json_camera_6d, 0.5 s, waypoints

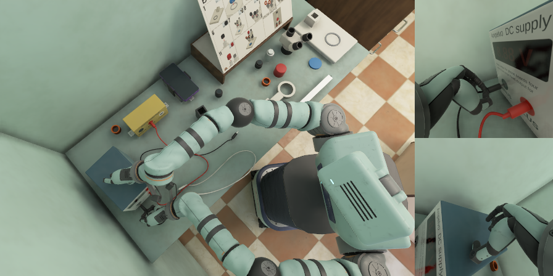R -274 138 765, -30 26 92, -95 -4 -30, 33, tips 13 8 92, 13 71 93, 5 36 63. L -221 268 857, -58 1 82, 62 -64 45, 0, tips 15 -32 90, 16 -44 92, 6 -37 54. Base. Camera 940, 1 -26 -96
{"right": {"position": [-0.274, 0.138, 0.765], "rotation": [0.042, 0.964, -0.262, -0.953, -0.039, -0.299], "gripper": 0.033, "thumb": [0.013, 0.008, 0.092], "index": [0.013, 0.071, 0.093], "middle": [0.005, 0.036, 0.063]}, "left": {"position": [-0.221, 0.268, 0.857], "rotation": [-0.529, -0.768, -0.361, 0.622, -0.640, 0.451], "gripper": 0.000, "thumb": [0.015, -0.032, 0.090], "index": [0.016, -0.044, 0.092], "middle": [0.006, -0.037, 0.054]}, "base": [0.000, 0.000, 0.000]}

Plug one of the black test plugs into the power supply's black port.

{"right": {"position": [-0.274, 0.141, 0.775], "rotation": [0.043, 0.964, -0.262, -0.954, -0.039, -0.299], "gripper": 0.033, "thumb": [0.013, 0.008, 0.092], "index": [0.013, 0.070, 0.093], "middle": [0.005, 0.036, 0.063]}, "left": {"position": [-0.226, 0.263, 0.860], "rotation": [-0.529, -0.769, -0.360, 0.622, -0.640, 0.452], "gripper": 0.000, "thumb": [0.016, -0.040, 0.087], "index": [0.018, -0.036, 0.087], "middle": [0.006, -0.038, 0.053]}, "base": [0.000, 0.000, 0.000]}
